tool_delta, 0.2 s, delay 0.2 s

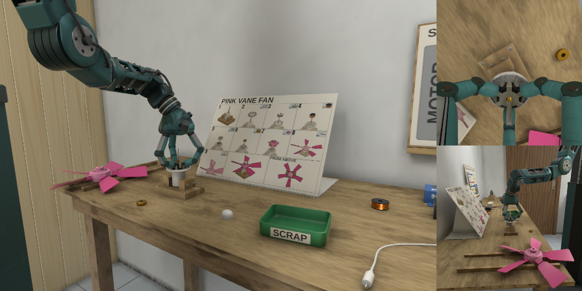R -117 179 753, 0 100 0, -99 0 12, 35, tips 0 -26 135, 23 13 135, -23 13 135. Base. Camera 1035, 0 16 99, 100 3 0

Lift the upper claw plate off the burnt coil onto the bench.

R500500472500500500485t500509495i488493493m512493493 B500500500
